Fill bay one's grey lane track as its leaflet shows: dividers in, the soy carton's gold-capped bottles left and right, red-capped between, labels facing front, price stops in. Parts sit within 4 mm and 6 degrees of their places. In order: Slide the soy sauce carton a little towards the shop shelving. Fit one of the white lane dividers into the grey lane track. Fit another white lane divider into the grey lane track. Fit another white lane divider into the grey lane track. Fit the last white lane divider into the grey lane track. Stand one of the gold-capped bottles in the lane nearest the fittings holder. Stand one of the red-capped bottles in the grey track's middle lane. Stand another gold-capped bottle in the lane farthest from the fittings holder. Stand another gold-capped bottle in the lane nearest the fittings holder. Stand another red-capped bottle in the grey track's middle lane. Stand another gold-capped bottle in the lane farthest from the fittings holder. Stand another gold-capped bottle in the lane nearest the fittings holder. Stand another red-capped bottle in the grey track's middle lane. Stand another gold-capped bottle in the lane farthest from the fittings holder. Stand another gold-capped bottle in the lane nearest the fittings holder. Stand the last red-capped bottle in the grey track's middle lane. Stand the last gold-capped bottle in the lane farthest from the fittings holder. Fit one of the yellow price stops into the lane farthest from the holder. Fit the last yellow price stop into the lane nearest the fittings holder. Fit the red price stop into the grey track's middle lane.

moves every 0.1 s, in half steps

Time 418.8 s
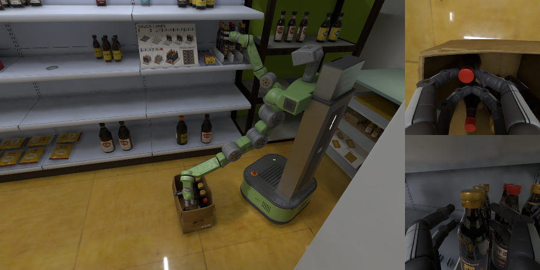C536 R544588703448500586586500552064t518460646i518540647m482541647r482460647e620647622 L485804472501600496471505596021t518508646i518471646m482494645r482505645e550710500

R506498495
R513498487
R521496472 Li500534487
R533494452
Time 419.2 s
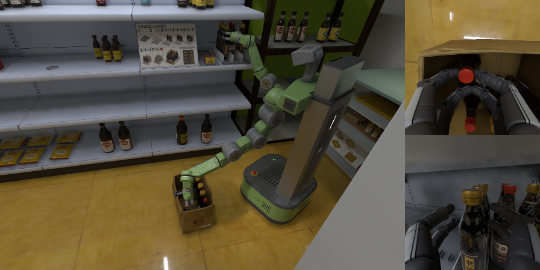C536 R547588699448499585585500552064t518460646i518540647m482540647r482460647e620648621 L485804472501600496471505596021t518508646i518471646m482495645r482505645e550710500

R540496433499500498500
R547502419
R553506410
R553510404
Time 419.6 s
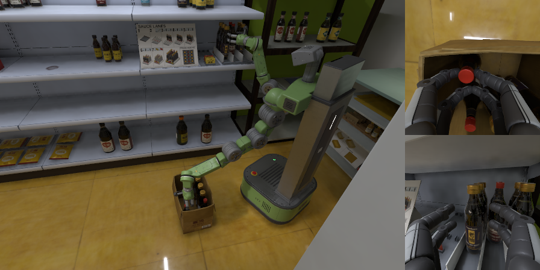C536 R557589681448500585585499552064t518460646i518540647m482540647r482460647e622656613 L485804472501600496471505596021t518508646i518471646m482495645r482505645e550710500

R550518404
R543532405497498500500
R530552413497496500500
R510574427500492500500
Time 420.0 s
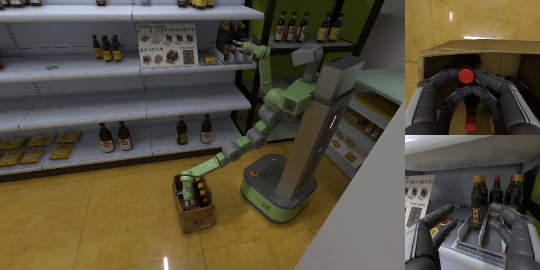C536 R564598661445500584584500555064t518460646i518540647m482540647r482460647e626667601 L485804472501600496471504596021t518508646i518471646m482495645r482505645e550710500

R493590441500490500500
R483598454499490498500
R478600461497490500500 L501492502
R474602462497488500500 L501482502
